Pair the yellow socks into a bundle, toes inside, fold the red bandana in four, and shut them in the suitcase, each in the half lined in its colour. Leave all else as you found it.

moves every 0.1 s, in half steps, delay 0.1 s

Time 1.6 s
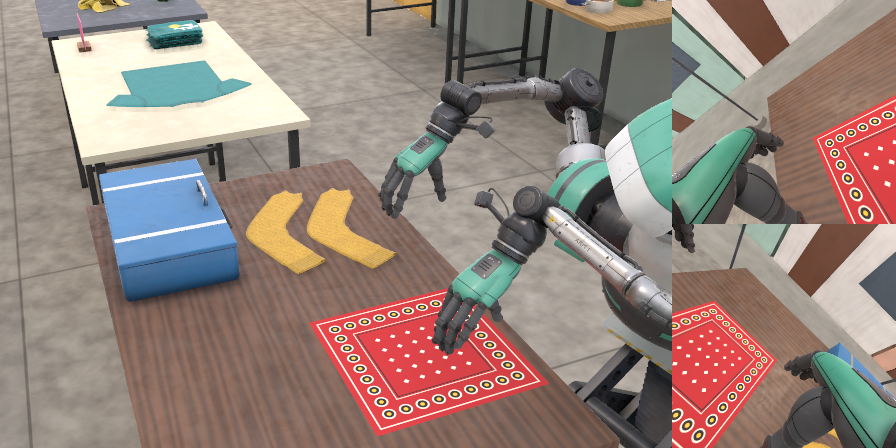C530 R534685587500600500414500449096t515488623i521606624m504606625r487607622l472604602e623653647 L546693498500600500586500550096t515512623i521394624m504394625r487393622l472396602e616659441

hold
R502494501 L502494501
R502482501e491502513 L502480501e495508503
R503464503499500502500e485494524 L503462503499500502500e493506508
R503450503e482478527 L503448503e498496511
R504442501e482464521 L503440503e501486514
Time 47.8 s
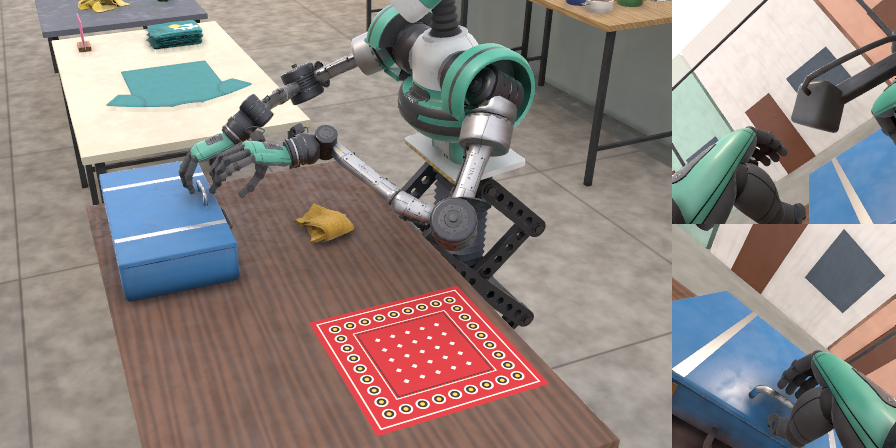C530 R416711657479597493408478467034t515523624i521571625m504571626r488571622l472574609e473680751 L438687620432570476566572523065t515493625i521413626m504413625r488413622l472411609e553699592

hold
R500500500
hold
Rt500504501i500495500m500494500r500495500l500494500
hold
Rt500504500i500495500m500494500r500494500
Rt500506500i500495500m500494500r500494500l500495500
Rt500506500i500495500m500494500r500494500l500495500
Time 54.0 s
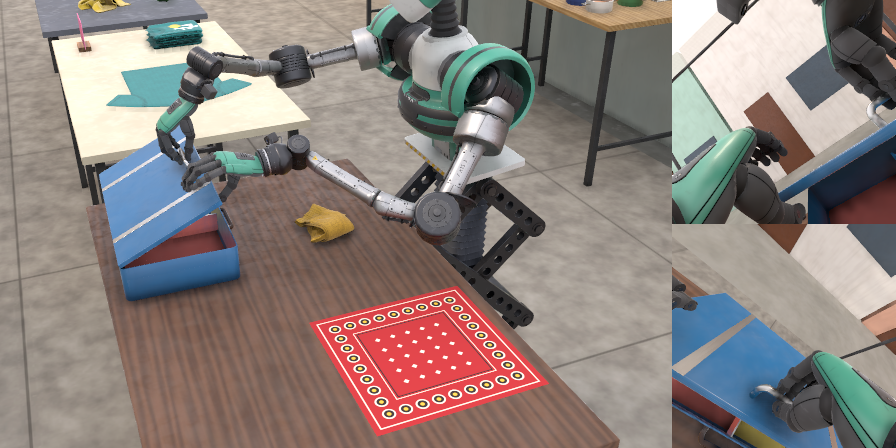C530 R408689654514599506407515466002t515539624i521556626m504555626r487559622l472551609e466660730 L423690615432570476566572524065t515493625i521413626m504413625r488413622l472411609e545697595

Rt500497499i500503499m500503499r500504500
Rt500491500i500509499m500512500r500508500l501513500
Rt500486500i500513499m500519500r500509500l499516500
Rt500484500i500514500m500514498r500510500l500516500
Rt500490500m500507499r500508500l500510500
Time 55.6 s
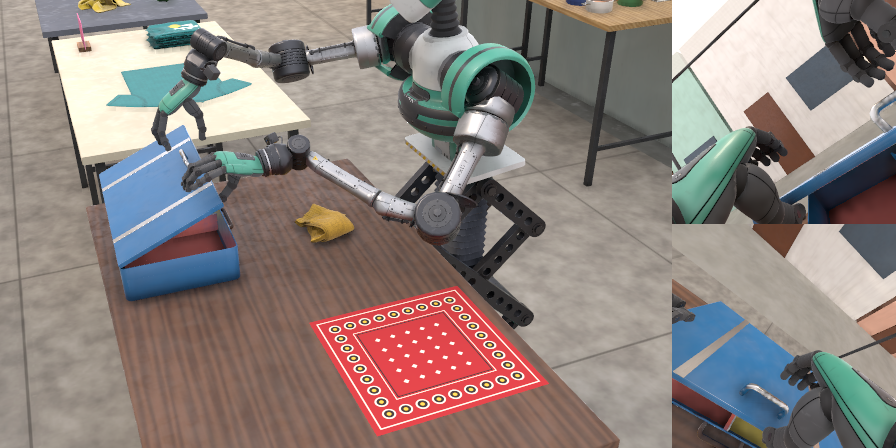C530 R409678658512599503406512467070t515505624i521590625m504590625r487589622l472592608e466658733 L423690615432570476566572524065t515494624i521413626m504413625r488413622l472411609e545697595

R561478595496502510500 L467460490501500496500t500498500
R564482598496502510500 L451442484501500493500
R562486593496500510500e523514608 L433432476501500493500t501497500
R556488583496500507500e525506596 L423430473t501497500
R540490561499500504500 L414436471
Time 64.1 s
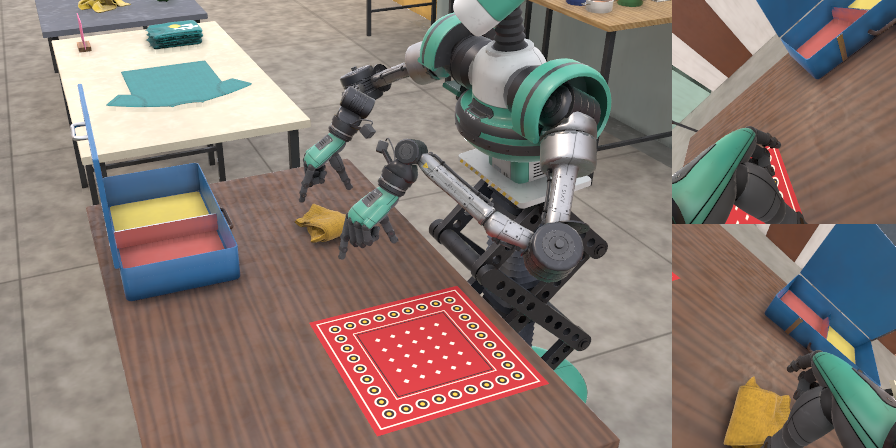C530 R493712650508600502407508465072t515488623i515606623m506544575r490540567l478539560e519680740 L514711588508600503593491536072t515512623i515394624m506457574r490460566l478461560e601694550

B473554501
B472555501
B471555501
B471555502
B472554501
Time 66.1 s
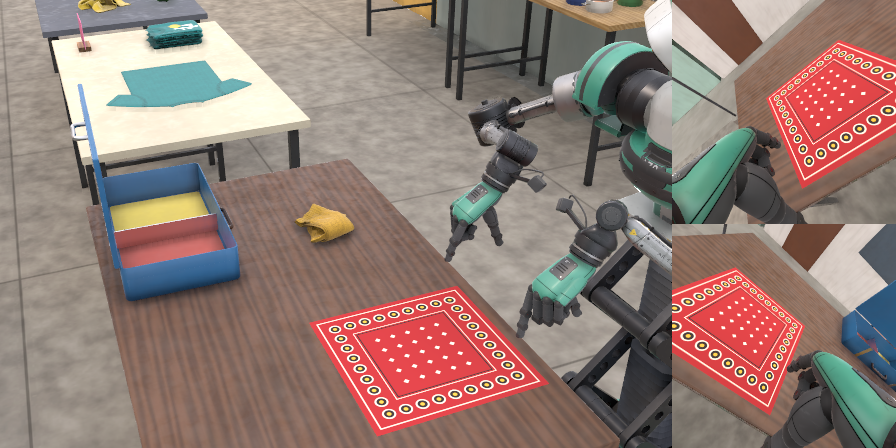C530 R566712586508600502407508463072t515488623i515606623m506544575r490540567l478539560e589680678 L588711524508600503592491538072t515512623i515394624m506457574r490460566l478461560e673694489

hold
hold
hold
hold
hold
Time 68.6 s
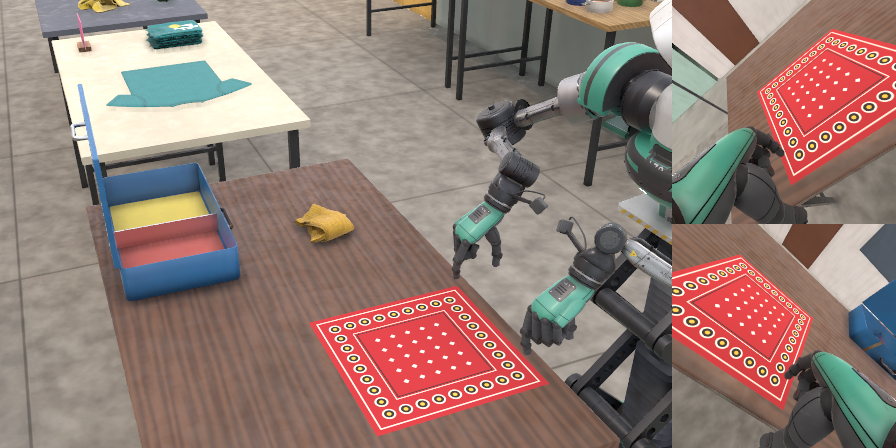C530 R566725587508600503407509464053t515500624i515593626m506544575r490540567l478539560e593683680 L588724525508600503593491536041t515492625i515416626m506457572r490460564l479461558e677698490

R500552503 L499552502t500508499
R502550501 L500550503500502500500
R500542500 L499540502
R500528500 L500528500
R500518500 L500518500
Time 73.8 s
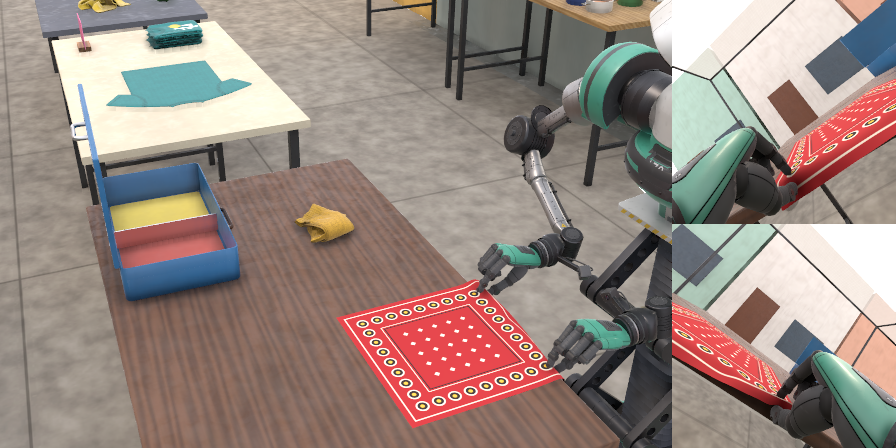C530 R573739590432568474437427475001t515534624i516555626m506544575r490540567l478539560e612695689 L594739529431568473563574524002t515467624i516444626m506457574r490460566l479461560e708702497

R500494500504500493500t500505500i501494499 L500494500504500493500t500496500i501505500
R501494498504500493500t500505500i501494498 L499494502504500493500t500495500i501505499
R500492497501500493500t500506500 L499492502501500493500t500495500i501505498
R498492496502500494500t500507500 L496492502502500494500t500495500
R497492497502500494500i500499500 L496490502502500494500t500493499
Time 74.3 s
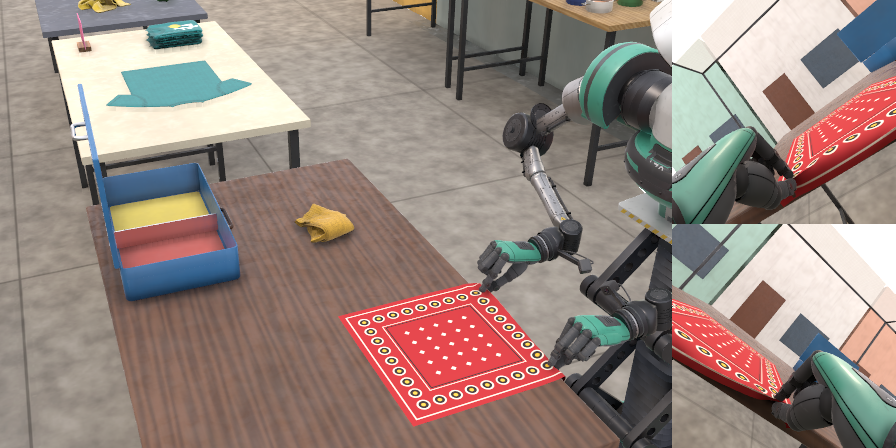C530 R573738590436572475433431473000t515538625i517551626m506544575r490540567l478539560e612694690 L594737529436572475567569526000t515464625i517450625m506457574r490460566l479461560e708701497

R498492496t501509497i501494498m500500499r500501499l501500499 L494492500t500494498i500503499
R497492497501500496500t502513495i502488496m500500497r500500497l501500497 L496494499501500496500t501489496i501508497m500500498r500500498l500500498
Rt502515494i502485494 L497496500t502485495i502512495m500500497r500500497
Rm500500497r500500497 Lt502485495m500500497r500500497l501500497
R500500500m500500497r500500497l501500498 L500498500m500500497r500500497
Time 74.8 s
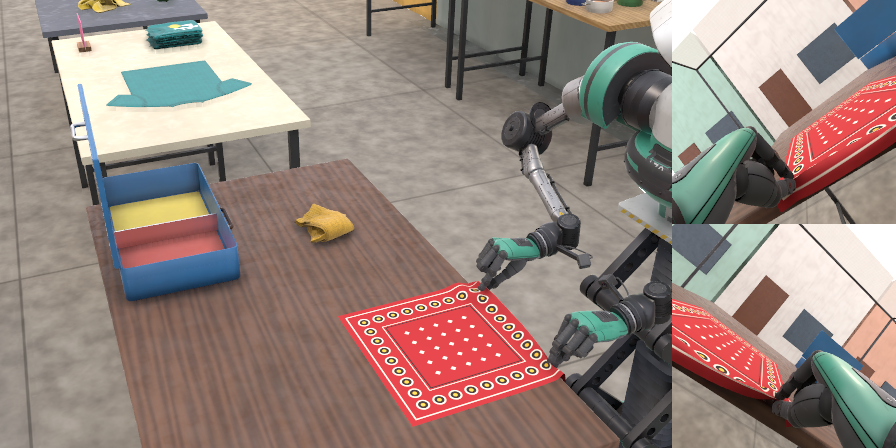C530 R573736589438575476430434472000t514539625i517552626m506544572r490540564l479539558e611693690 L593736529438575476570566527000t514462625i517453624m506456572r490460564l479461558e707701496

Rm500500497r500500497l501500498 Lm500500497r500500497l501499497
Rm500500497r500500497l500500498 Lm500500497r500500497
Rm500500497r500500497l500500498 Lm500500497
Rm500500497l500500498 Lt502490496i501506497m500500499
Rm500500497r500501497l500501498 L502502501500500503500t501506500i499489502m500500503r500500502l500500502
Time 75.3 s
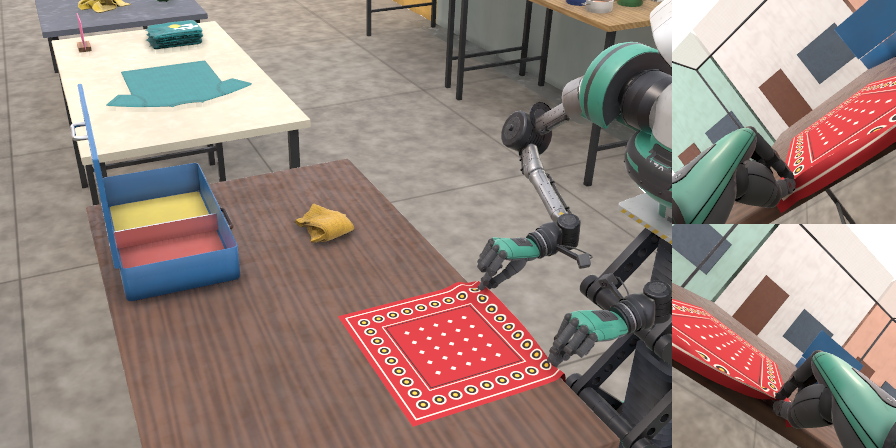C530 R573736589438575476430434472000t514540625i516552626m506544567r490540560l479540554e611693690 L593736529438575476570566527000t514462625i517453624m506456567r490460560l479460555e707701496

Rm500500497l500501498 L502504501499500504500t501523500i498474502m500500506r500500504l500501504
Rm500500497l500501498 L503506503498500506500t501524500i498471501m500500506
Rm500501498r499501499 L503508503496500507500t500521500i499479500m500500502
Rl500501499 L504508501496500507500i499486499m500500502r500500502l500500502
Rr499501499 L504508501498500506500m500500501r500500502
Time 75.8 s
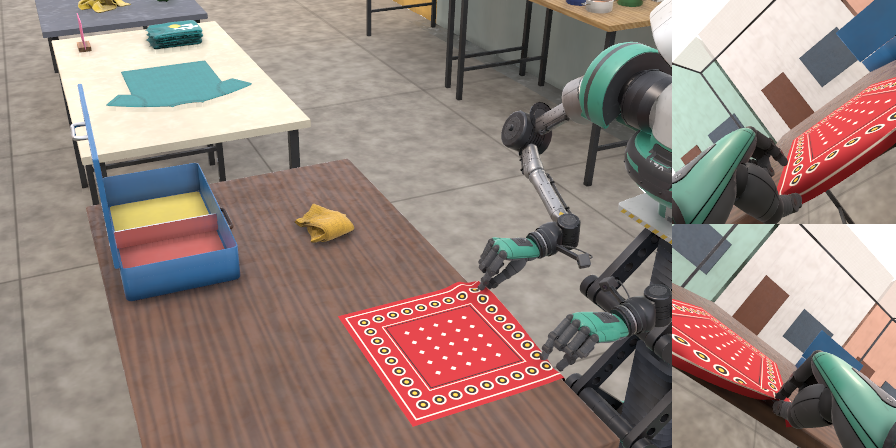C530 R573736589438575476430434472000t514540625i516552626m506545563r490541557l479541552e611693690 L594737530435572475567570526031t515486625i515423626m506457573r490460564l479461558e708702497

Rr500501499 L504506501498500506500
Rr500502499 L504508501498500506500
L503508500499500507500
L502508501499500507500
L502508501496500507500
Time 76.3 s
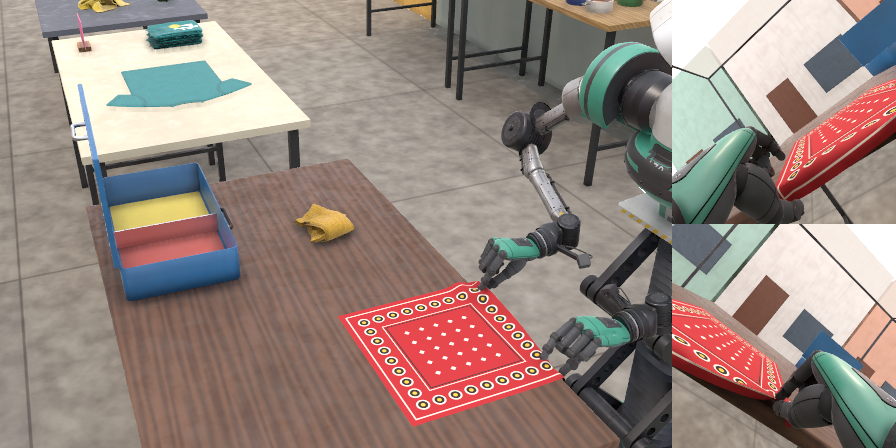C530 R573736589438575476430434472000t514540625i516552626m506545563r490543556l478542551e611693690 L594739530431568474563574525037t515489625i515418625m506457574r490460566l479461560e709702498

L503508503496500507500
L504508501498500506500
L503508500498500506500
L502508501498500506500
L502510501496500507500
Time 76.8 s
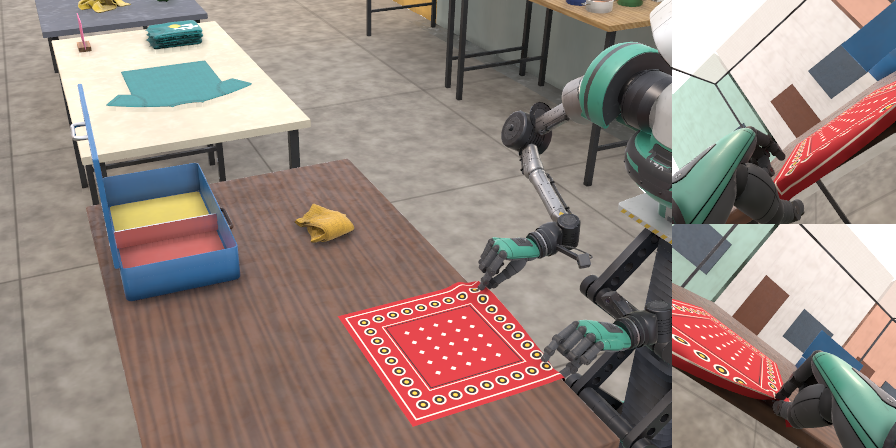C530 R573736589438575476430434472000t514540625i516552626m506545563r490543556l478542551e611693690 L595740530427563472559578522037t515489625i515418625m506457574r490460566l479461560e709703500

L502510501498500506500
L502510501498500506500
L502510501498500506500
L503510500498500506500
L501508498498500506500
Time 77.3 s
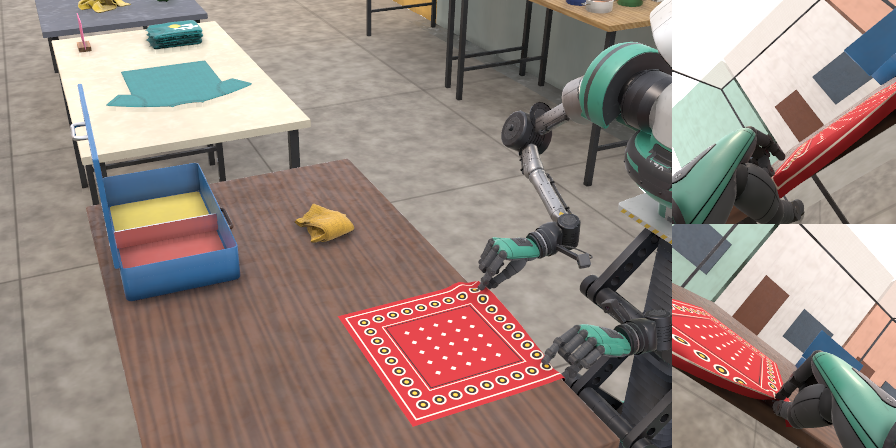C530 R573736589438575476430434472000t514540625i516552626m506545563r490543556l478542551e611693690 L595743530424558471554581521037t515489625i515418625m506457574r490460566l479461560e708705501

L500506500499500504500
hold
hold
hold
L503496500502498494500
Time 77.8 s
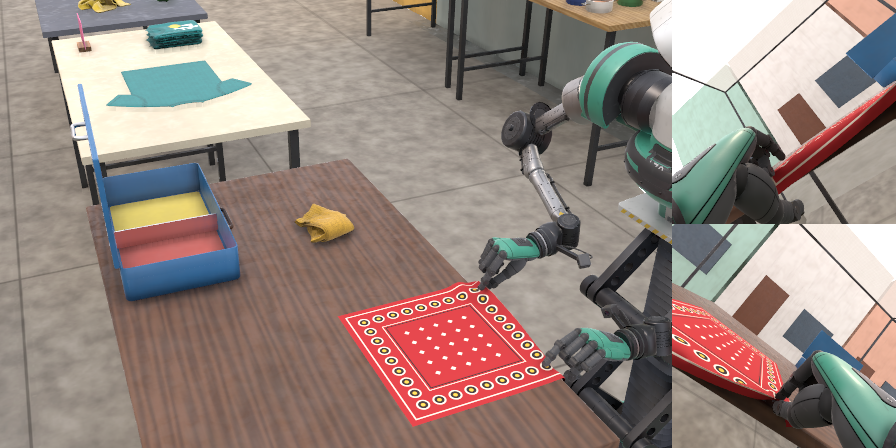C530 R573736589438575476430434472000t514540625i516552626m506545563r490543556l478542551e611693690 L595744530423556470552583520037t515489625i515418625m506457574r490460566l479461560e708705502

L506494500506498487500
L506496500507500482500
L506500500507500482500
L504504501505500488500
L504506501
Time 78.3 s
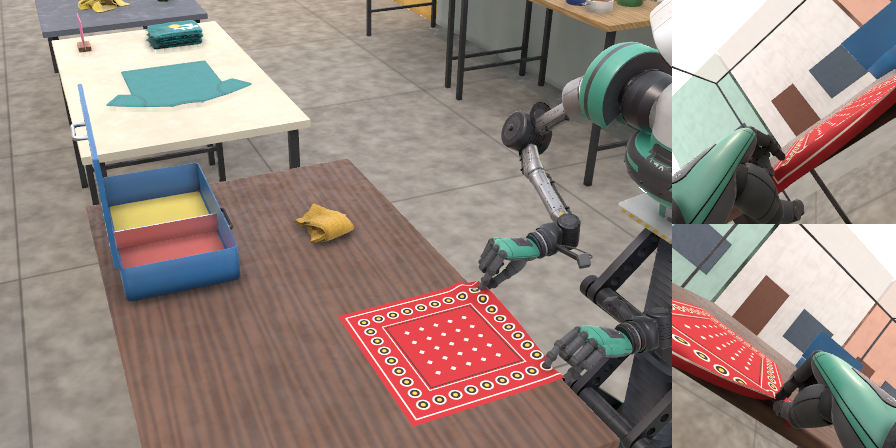C530 R573736589438575476430434472000t514540625i516552626m506545563r490543556l478542551e611693690 L597744530430566473561575524037t515489625i515418625m506457574r490460566l479461560e710703500

L500506500
L500502500
hold
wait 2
L500502500
hold
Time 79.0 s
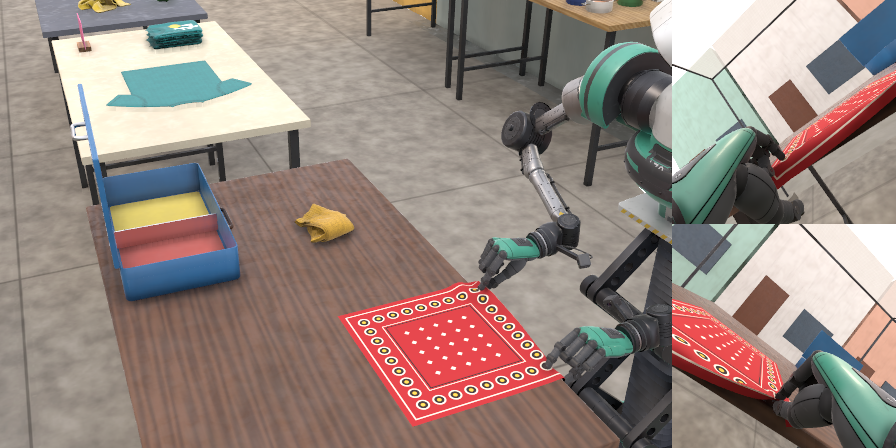C530 R573736589438575476430434472000t514540625i516552626m506545563r490543556l478542551e611693690 L597745531431567473562575525037t515489625i515417625m506457574r490460566l479461560e710703500

L500502500
hold
L500502500i501501500
Li501502500
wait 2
Li500503500
L496502499
L490502496
L483502496
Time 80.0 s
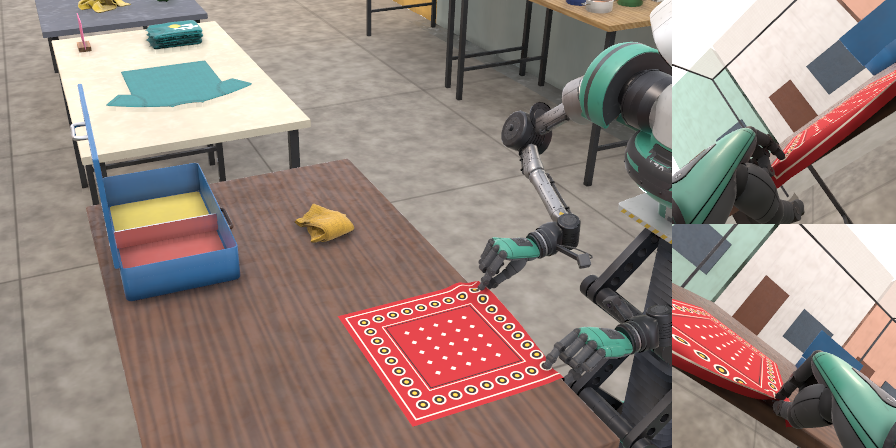C530 R573736589438575476430434472000t514540625i516552626m506545563r490543556l478542551e611693690 L597745530430566473562575525038t515489625i515416625m506457574r490460566l479461560e710704501

L477502493500502497500i500504500
L475502492
L475502492
L481502494i501504500
L487502497
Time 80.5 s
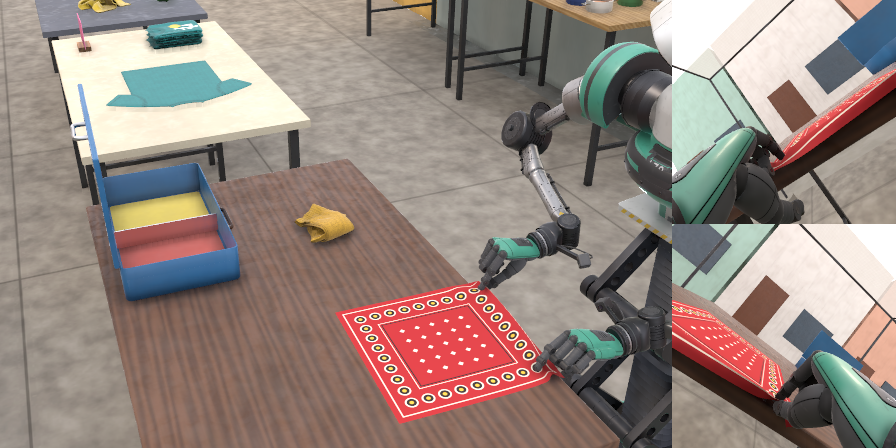C530 R573736589438575476430434472000t514540625i516552626m506545563r490543556l478542551e611693690 L591745529431567473562574524037t515489625i515417625m506457574r490460566l479461560e706705501

L498502499
L509502502
L517502504i500504501
L522502506
L522504506i500505500
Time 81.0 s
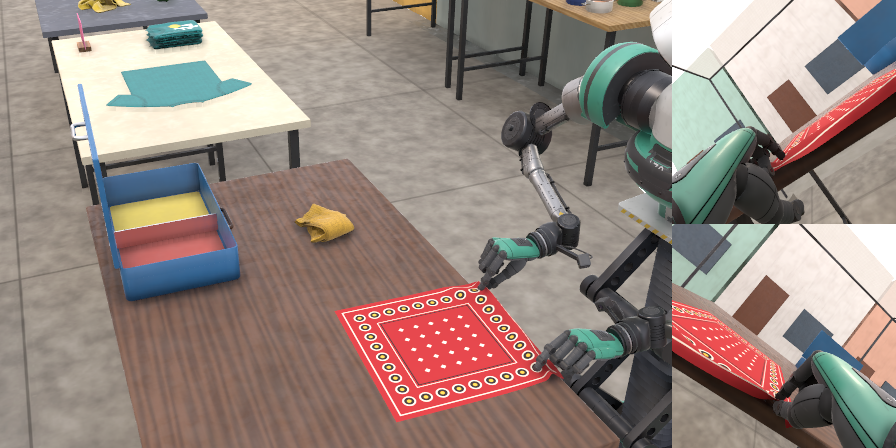C530 R573736589438575476430434472000t514540625i516552626m506545563r490543556l478542551e611693690 L593745529431567473563574524038t515489625i515416626m506457574r490460566l479461560e708704501

L516504503
L509502502
Li500506500
Li500506500
hold
Li501507500
L503504500
L509504502
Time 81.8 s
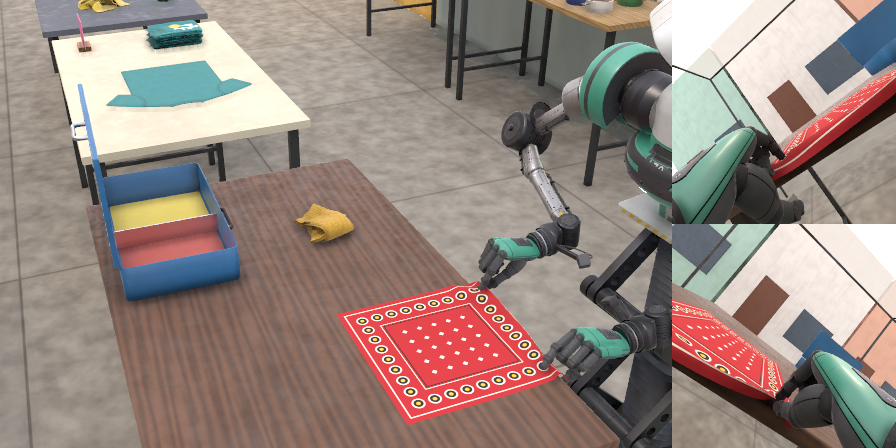C530 R573736589438575476430434472000t514540625i516552626m506545563r490543556l478542551e611693690 L595745530431567473562574524037t515489625i515417626m506457574r490460566l479461560e709704501

L511500502499502502500
L511492502496504507500
L507490498496508517500
L504492495493514526500i500503499
L502498494492518530500i499497500
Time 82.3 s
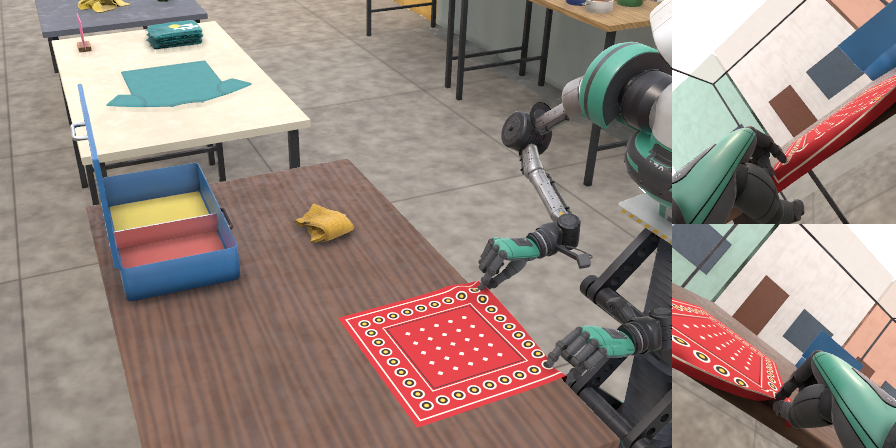C530 R573736589438575476430434472000t514540625i516552626m506545563r490543556l478542551e611693690 L597743530426563474559578521034t515489625i516423626m506457574r490460566l479461560e710703499

L501504496492518533500i499495500
L501508496491518535500
L501510496491518535500i500497500
L501510498492518530500
L498508499493514526500
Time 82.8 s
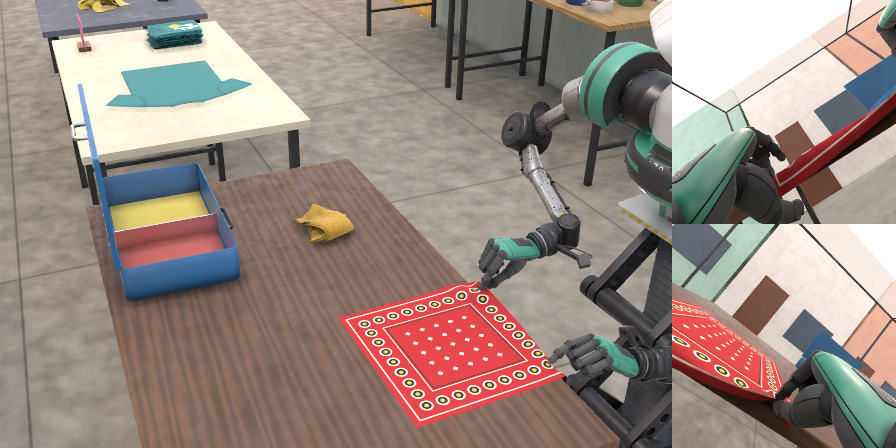C530 R573736589438575476430434472000t514540625i516552626m506545563r490543556l478542551e611693690 L597744529408535485535594506036t515489625i515418625m506457574r490460566l479461560e705703498

L498506499496510517500
hold
L500502500500502503500
hold
hold
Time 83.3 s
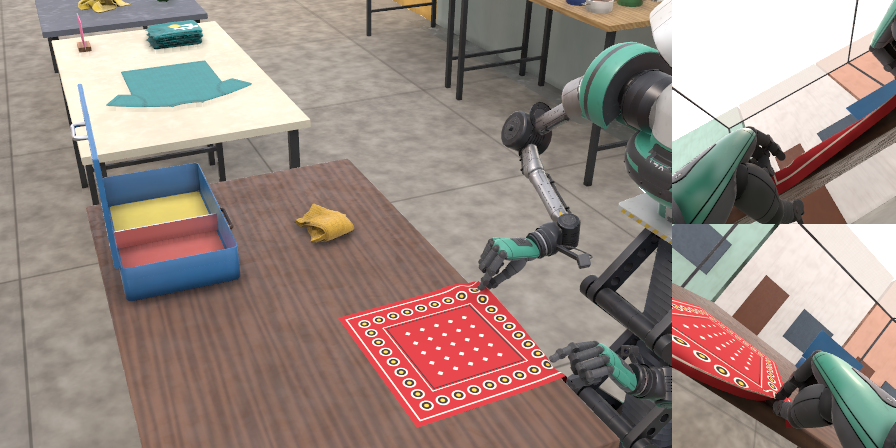C530 R573736589438575476430434472000t514540625i516552626m506545563r490543556l478542551e611693690 L597744529404525490525597502037t515489625i515418625m506457574r490460566l479461560e703704498

hold
hold
L500498497
hold
L500500497
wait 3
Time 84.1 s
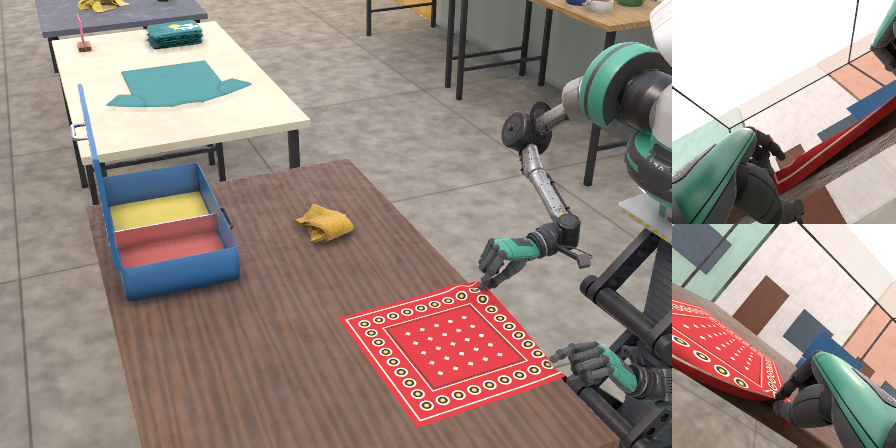C530 R573736589438575476430434472000t514540625i516552626m506545563r490543556l478542551e611693690 L597744529404525490525597502037t515489625i515418625m506457574r490460566l479461560e703704498

L502498501501494493500
L500494503503490484500
L500492503507484477500
L500492503508482472500
L502492504508480470500
L499492504509480468500
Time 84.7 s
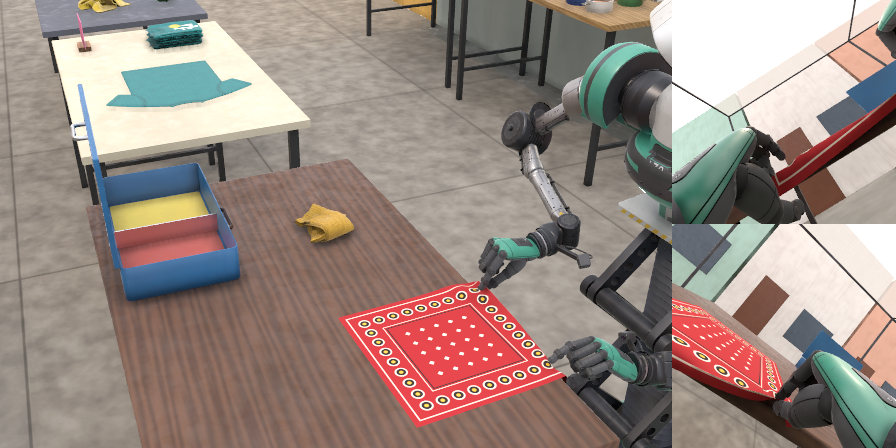C530 R573736589438575476430434472000t514540625i516552626m506545563r490543556l478542551e611693690 L597744529409538482537592509037t515489625i515418625m506457574r490460566l479461560e707703498

L498494506508480470500
L498496506506482471500
L499504504504486480500
L500510503503492487500
L500514500
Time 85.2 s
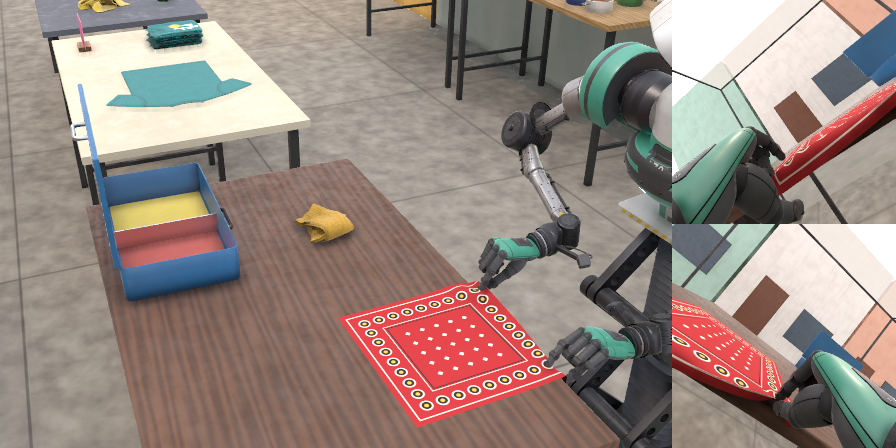C530 R573736589438575476430434472000t514540625i516552626m506545563r490543556l478542551e611693690 L597744530426561471557580522037t515489625i515418625m506457574r490460566l479461560e711704502

L500510500
L500506500
hold
Li500503500
hold
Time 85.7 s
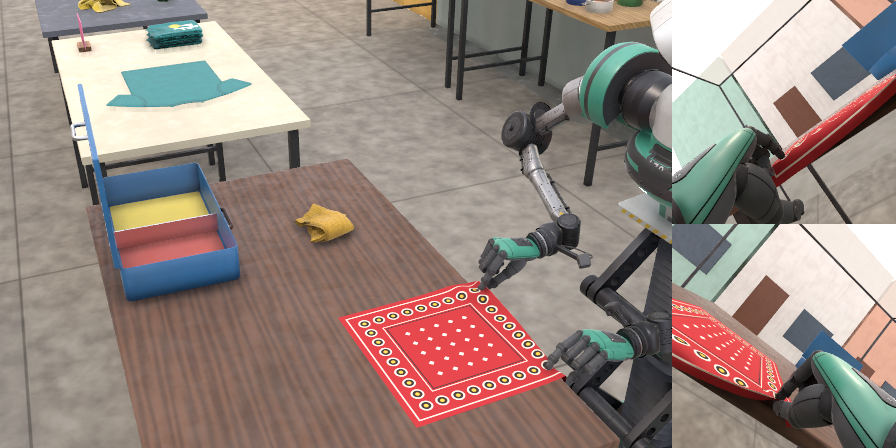C530 R573736589438575476430434472000t514540625i516552626m506545563r490543556l478542551e611693690 L597745530427562471557579522038t515489625i515415625m506457574r490460566l479461560e711705503

hold
Li501504500
L496502499i501505500
L491502498
L485504495
L480504493i500505500
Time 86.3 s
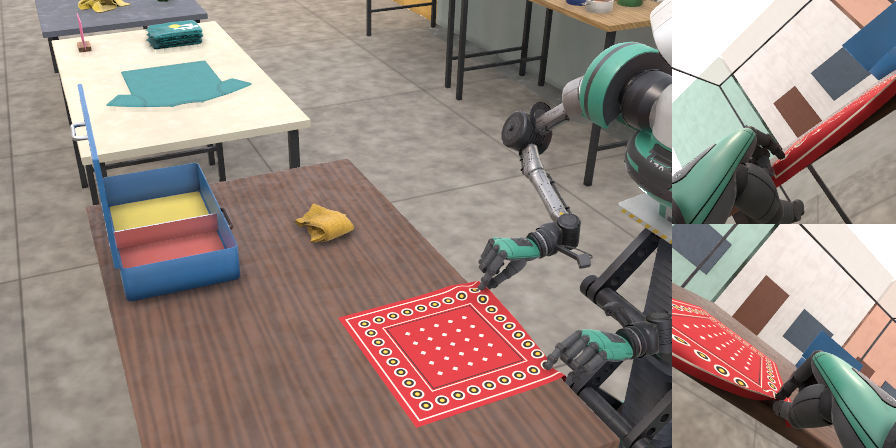C530 R573736589438575476430434472000t514540625i516552626m506545563r490543556l478542551e611693690 L596745530427561471557579522038t515489625i515416625m506457574r490460566l479461560e710705503

L478502492
L481502494i500506501
L488504495
L494504498
Li501506500
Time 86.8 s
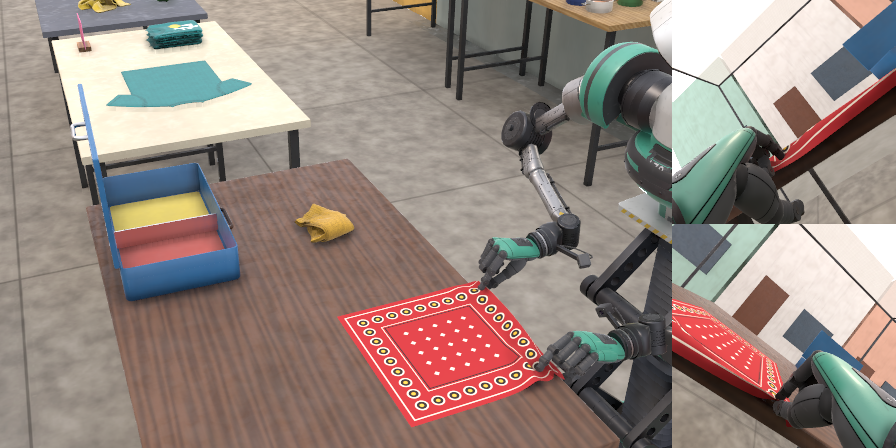C530 R573736589438575476430434472000t514540625i516552626m506545563r490543556l478542551e611693690 L592745529426561471557579522038t515489625i514416626m506457574r490460566l479461560e708706503

hold
Li501507500
Li501507499
hold
L500498500500500500500
L503490500501500498500
L507484501i501506500
L516482503
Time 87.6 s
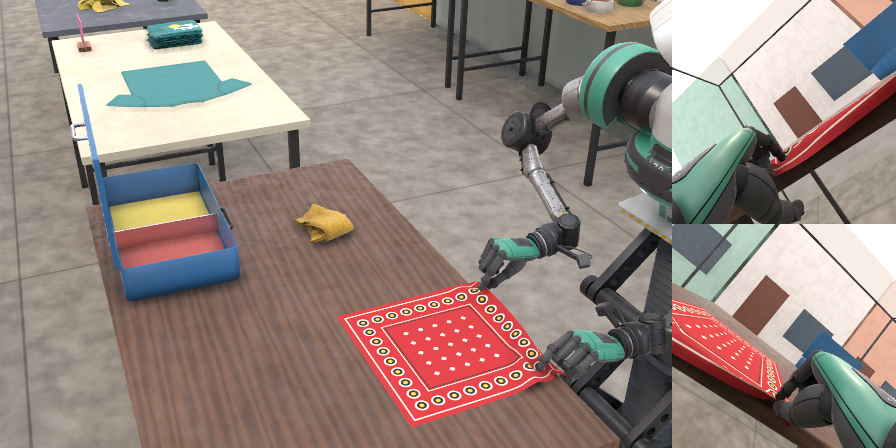C530 R573736589438575476430434472000t514540625i516552626m506545563r490543556l478542551e611693690 L592744529427562471557579523035t515489625i516422625m506457574r490460566l479461560e708706503

L522488506i500497501
L519502506i499495501
L512514505i499495500
L506518502
L502516501
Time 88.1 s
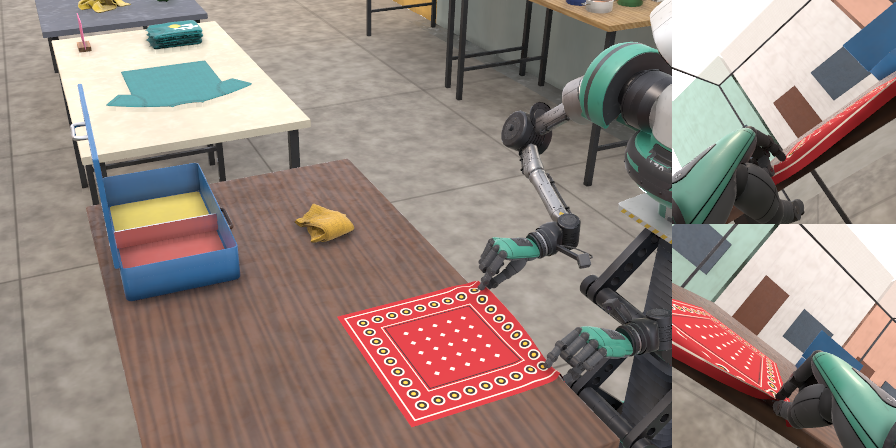C530 R573736589438575476430434472000t514540625i516552626m506545563r490543556l478542551e611693690 L596744530427562471558579523036t515489625i515418625m506457574r490460566l479461560e711705503

L500508500500502500500
hold
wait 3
L498500499t500498499i500504500
L496500499t500492499i500509500
L494498498500498500500t500488500i500512500
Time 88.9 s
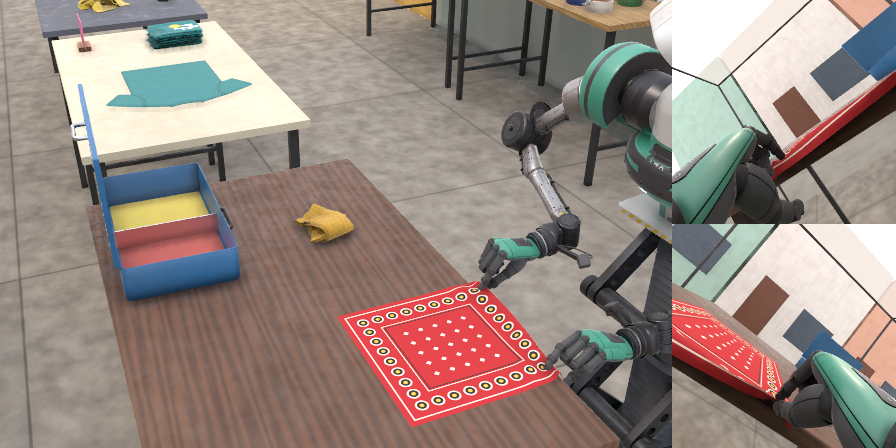C530 R573736589438575476430434472000t514540625i516552626m506545563r490543556l478542551e611693690 L596745530426562472558579522036t515488624i515417625m506457574r490460566l479461560e711705503

L494498498t500489500i500512500
L493500496t501490500i501499500
L493500496t500491500
L493500496t500501500i501504500
L493496496t500499499i501511499m500500498r500500499l500500498
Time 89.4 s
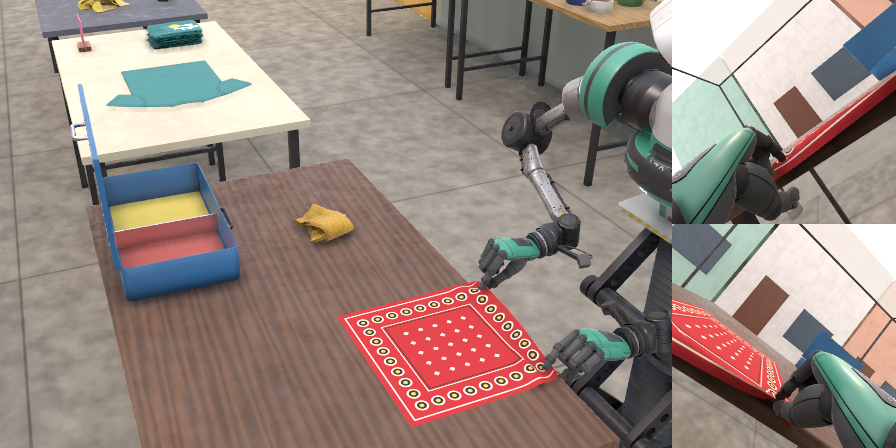C530 R573736589438575476430434472000t514540625i516552626m506545563r490543556l478542551e611693690 L595744529427562471557579523020t515473624i515420625m506457574r490460566l479461560e710705503

R500498500 L494494498t500498500i500504500m500499500r499500500l501500500
L496496499t500497500i500507500m500500501l501500500
L496496499501500498500i500511500m500500501r500500501l500500501
L496494499502500494500t500497500i500512500
L497494497504500490500t500498500i500503500
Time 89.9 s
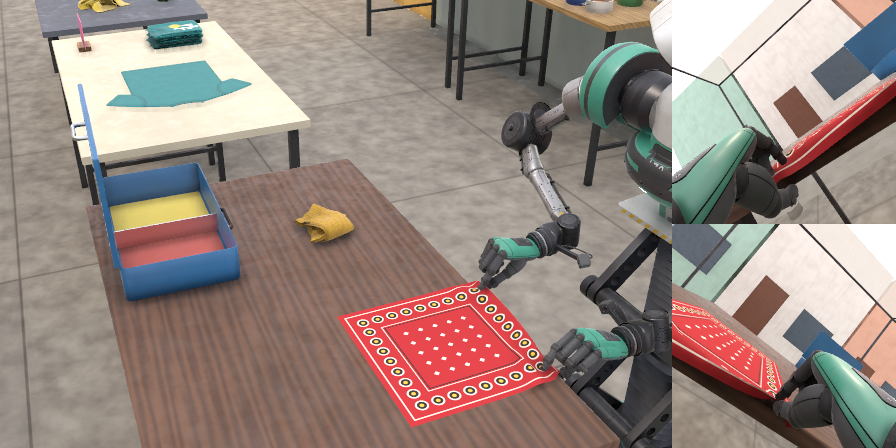C530 R573736589438575476430434472000t514540625i516552626m506545563r490543556l478542551e611693690 L593743529427562471558578523014t515471624i515429626m506456574r490460566l479461560e710705503

L497496497505500488500t501492498i501507498m500500498r500500498l500500499
L495496496505500488500t500492499i501508498m500500497r500500497l501500497
L496494499504500490500m500500497r500500497
L497494500502502491500t500496499m500500497r500500497l501500497
L497496500502502494500t500495499i501506499m500500497r500500497
